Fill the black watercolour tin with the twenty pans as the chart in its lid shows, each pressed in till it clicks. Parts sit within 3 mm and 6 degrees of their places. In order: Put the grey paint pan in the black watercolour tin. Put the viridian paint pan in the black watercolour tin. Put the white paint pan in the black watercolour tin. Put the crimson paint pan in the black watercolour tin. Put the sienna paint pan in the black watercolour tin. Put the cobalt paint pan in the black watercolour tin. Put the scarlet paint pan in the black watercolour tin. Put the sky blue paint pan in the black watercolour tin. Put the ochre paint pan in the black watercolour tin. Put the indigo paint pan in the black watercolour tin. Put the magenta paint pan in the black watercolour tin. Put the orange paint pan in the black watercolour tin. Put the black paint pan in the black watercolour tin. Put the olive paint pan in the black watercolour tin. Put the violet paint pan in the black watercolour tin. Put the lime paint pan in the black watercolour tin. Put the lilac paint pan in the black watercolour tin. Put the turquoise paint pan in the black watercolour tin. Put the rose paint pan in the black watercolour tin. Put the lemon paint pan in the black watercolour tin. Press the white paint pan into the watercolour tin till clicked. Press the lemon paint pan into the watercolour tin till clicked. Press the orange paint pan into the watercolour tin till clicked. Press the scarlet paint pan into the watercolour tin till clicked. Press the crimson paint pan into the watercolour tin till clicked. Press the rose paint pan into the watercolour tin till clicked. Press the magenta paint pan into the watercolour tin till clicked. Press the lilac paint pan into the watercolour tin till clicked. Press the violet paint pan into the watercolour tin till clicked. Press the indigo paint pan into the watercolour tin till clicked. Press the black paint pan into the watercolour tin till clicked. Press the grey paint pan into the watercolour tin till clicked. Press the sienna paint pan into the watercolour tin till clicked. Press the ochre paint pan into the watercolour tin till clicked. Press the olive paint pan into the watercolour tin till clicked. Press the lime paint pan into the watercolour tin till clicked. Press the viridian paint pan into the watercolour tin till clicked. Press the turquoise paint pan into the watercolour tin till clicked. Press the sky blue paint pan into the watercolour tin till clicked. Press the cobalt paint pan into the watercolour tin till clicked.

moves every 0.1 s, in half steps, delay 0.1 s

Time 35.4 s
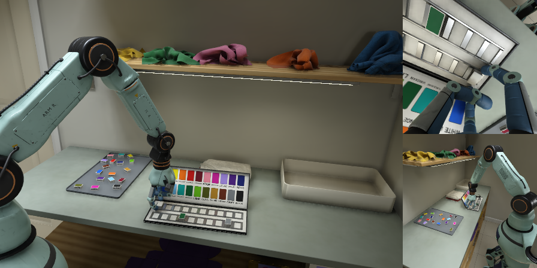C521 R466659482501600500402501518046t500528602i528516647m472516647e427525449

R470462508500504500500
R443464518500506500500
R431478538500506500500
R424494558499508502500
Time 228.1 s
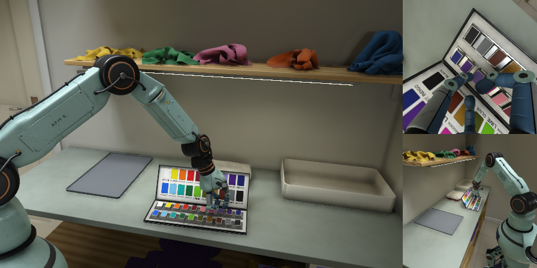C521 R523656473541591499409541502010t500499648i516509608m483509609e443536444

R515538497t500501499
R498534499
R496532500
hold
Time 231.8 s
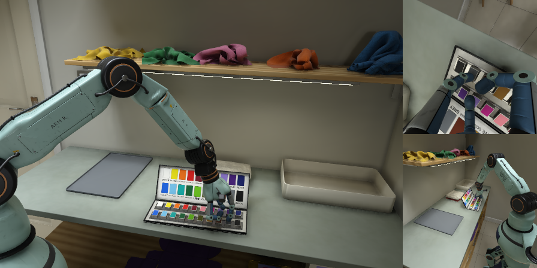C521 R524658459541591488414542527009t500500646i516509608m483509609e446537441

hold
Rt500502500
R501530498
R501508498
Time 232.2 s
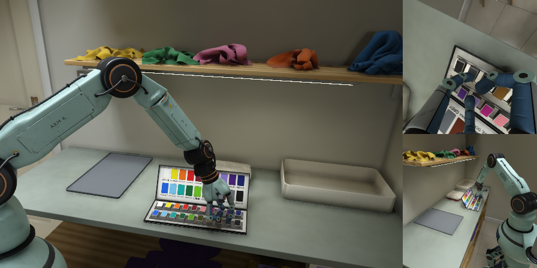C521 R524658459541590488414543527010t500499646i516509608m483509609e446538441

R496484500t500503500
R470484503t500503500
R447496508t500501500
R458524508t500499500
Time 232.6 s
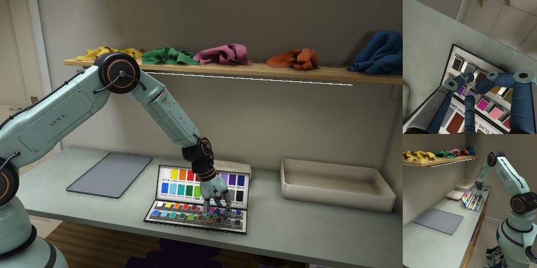C521 R520656459540591488413541527010t500501647i516509608m483509609e444535441

R486542504
R498536499
R500534500500500504500
R501532498
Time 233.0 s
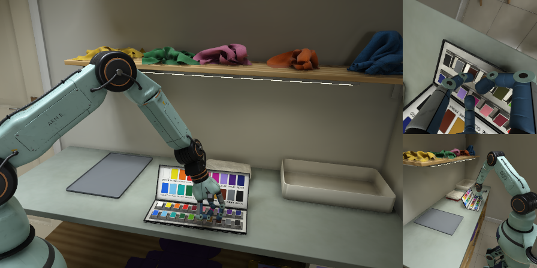C521 R516658460541591489414542527010t500499646i516509608m483509609e442534442

hold
R501528498
R501506498t500502501
R496484500
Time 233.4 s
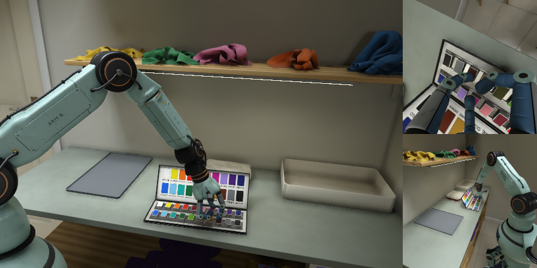C521 R516658460540591488413542527010t500499646i516509608m483509609e442534442

R473484503
R449498507
R461524507t500499500
R486540504
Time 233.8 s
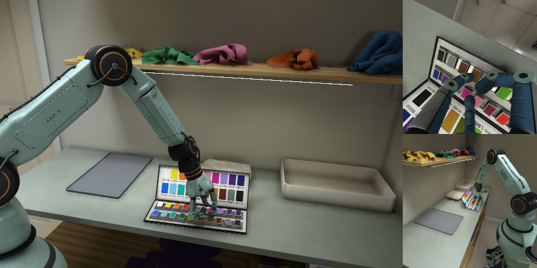C521 R509657461539591488413541527010t500501647i516509608m483509609e439531443

R498534499
hold
R501532498
Rt500502500
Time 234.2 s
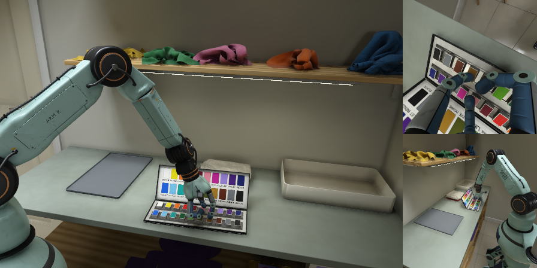C521 R508658461540591488413542527010t500499646i516509608m483509609e439531444

R501528498
R501506498
R497484498
R473484503t500503500
R447496508t500501500
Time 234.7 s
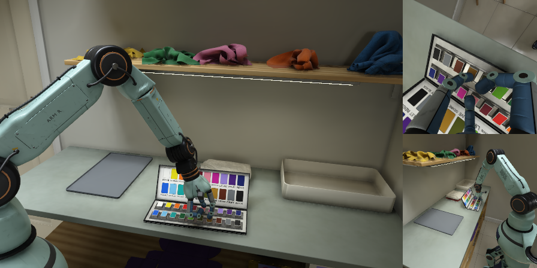C521 R508657461539591488413541527009t500500646i516509608m483509609e438530443

R459524506t500499500
R487540502t500499500
R500532500
R500530500
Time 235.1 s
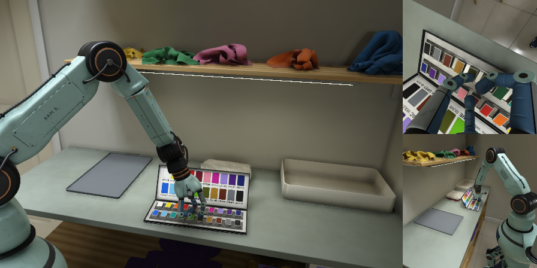C521 R500658462540591489413542527009t500500646i516509608m483509609e435529445

Rt500501501
hold
R503526499t500502501
R503504499
R497484501
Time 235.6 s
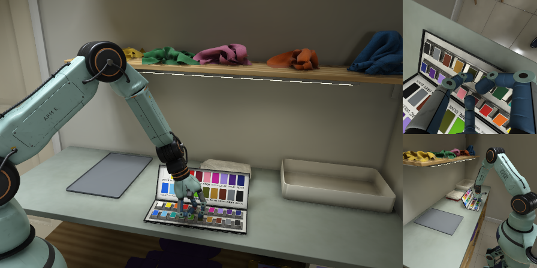C521 R500658462540591488413542527010t500499646i516509608m483509609e435529445

R472486504t500502500
R448498506500500500500t500500499
R462522506t500499500
R486538504
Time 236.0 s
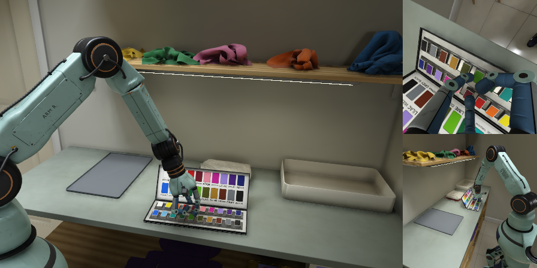C521 R494656463539591488413541527010t500501647i516509608m483509609e431526445

R498532499
hold
Rt500502500
hold
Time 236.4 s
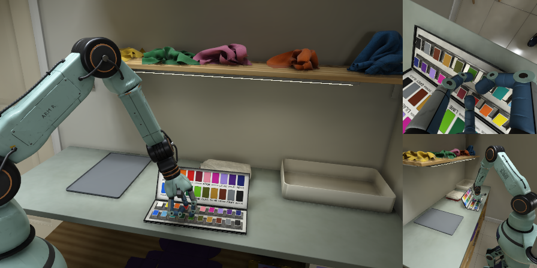C521 R492658464540591488413542527010t500498647i516509608m483509609e431526447

R503526499t500503500
R503504499
R498484499
R473484503t500503499
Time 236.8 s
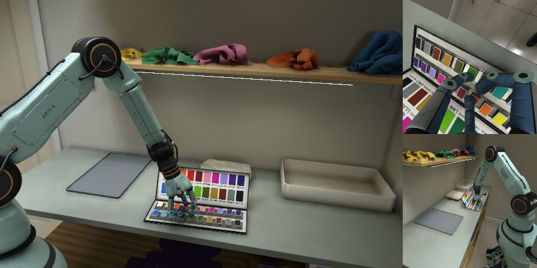C521 R492657464539591488413541527009t500500647i516509608m483509609e431526446

R448498506t500500499
R459524506t500499500
R486538504
R500530500
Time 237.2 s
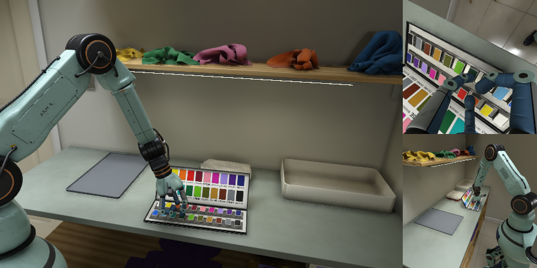C521 R485658465540591488413541527010t500500646i516509608m483509609e427524448

hold
Rt500501501
R503528499
R503524499t500502501
R503504499
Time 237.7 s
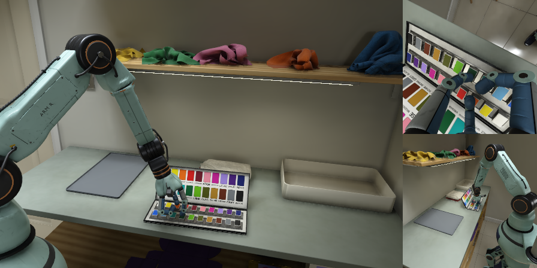C521 R484658465540591488413542527010t500499646i516509608m483509609e427524448

R497484501
R475484504t500502500
R449498507t500499500
R459522506t500499500
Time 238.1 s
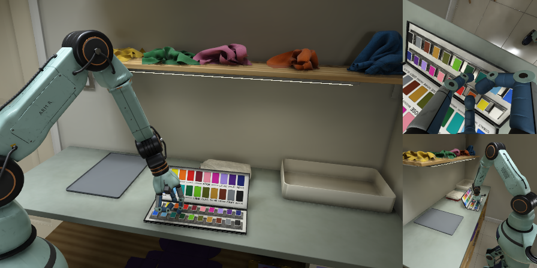C521 R480656465539591488413541527010t500501647i516509608m483509609e425522447

R485536503
R498530499
R500528500
Rt500503500
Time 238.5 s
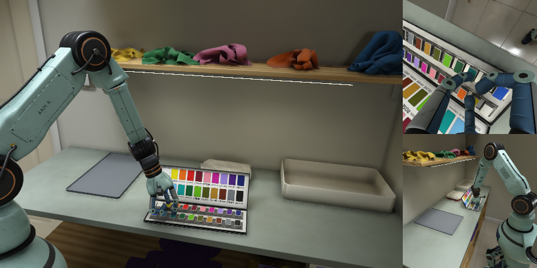C521 R476658466540591488413542527011t500498647i516509608m483509609e423523450

hold
hold
R503504499t500505499
R498484499
R475486504t500505498
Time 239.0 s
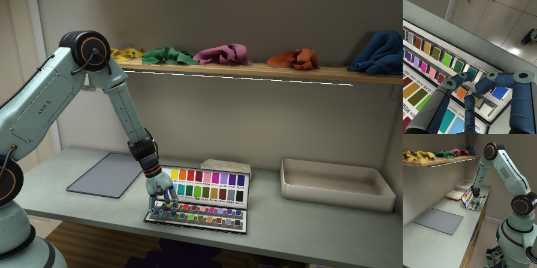C521 R476658466540591488413542527011t500498648i516509608m483509609e423523449

R448498506t500500499
R459522506t500498500
R487536502
R500528500
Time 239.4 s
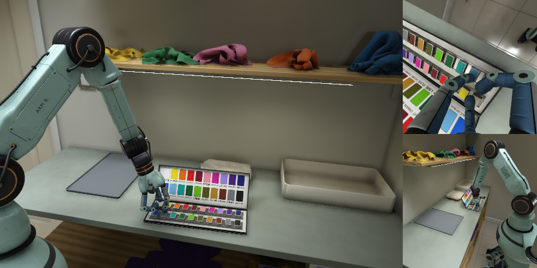C521 R469658467539591488413541527010t500501646i516509608m483509609e419521451

hold
hold
Rt500501501
R503522499t500501502
R503502499
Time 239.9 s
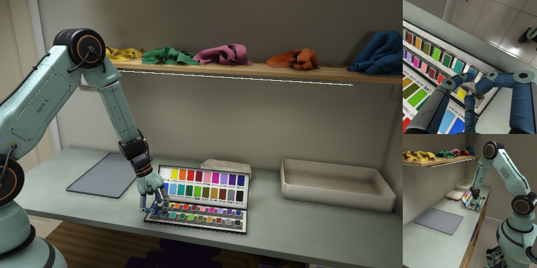C521 R468658467540591488413542527010t500499646i516509608m483509609e419521451

R497484501
R475486504t500502500
R449498507t500501499
R459520506t500500499
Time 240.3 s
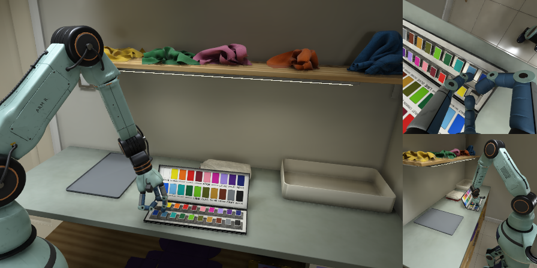C521 R466656468539591488413541527009t500500648i516509608m483509609e417519450

R486534504
R498528499
R501526498
hold
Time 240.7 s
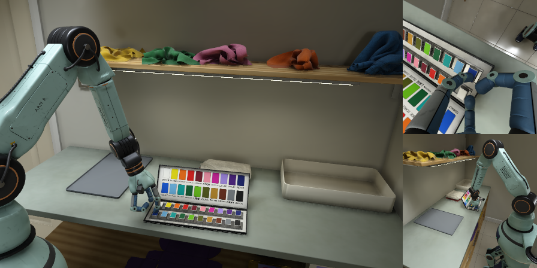C521 R461658469540591488413542527010t500499646i516509608m483509609e415520453

hold
R503498499
R502470497t500502501
R502440480t500502500
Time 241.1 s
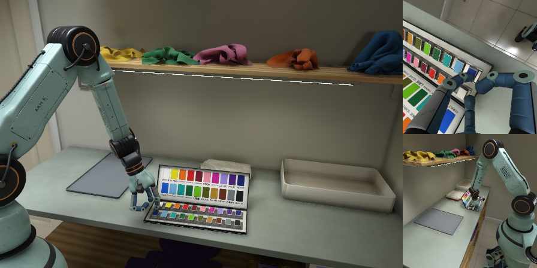C521 R461657469539591488413541527010t500499647i516509608m483509609e415520452

R494426459
R490430438
R486438420
R485448408t500499500
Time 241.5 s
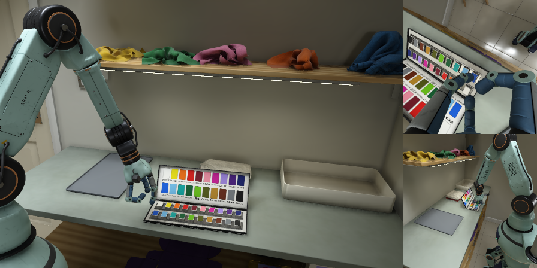C521 R459642458539591489413541527010t500501647i516509608m483509609e408509440

R484460405
R486472417
R490484438
R496494467
